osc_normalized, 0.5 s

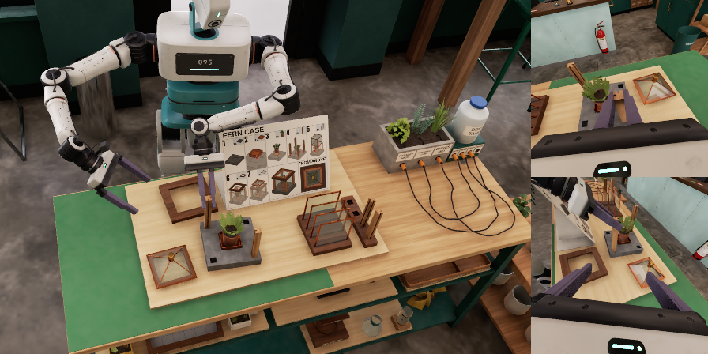R 564 -223 200, 20 76 -62, 97 -26 0, 128. L 598 -1 180, 79 8 -61, 11 -99 0, 19. Base. Camera 1706 -90 1600, -65 15 -75, 11 99 11

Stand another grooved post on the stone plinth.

[0.000, 0.000, 0.000, 0.000, 0.000, 0.000, -0.99, 0.001, 0.000, -0.075, 0.000, 0.000, 0.000, 1.00, 0.000, 0.000, 0.000]
